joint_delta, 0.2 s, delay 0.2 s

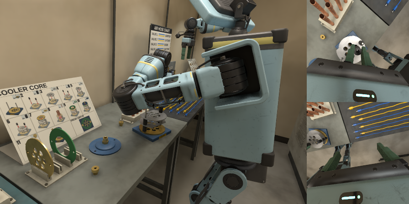R joints 4 128 21 114 129 -86 31, 339 -369 405, 0 0 -100, 0 -100 0, 110. L joints 76 16 -64 118 68 -98 23, 356 -28 224, 13 -32 -94, -93 -38 0, 20. Torso joints 507. Base. Camera -26 836 493, 41 -85 -32, -89 -46 9

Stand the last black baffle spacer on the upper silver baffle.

L479638552511602530238492 B500500500
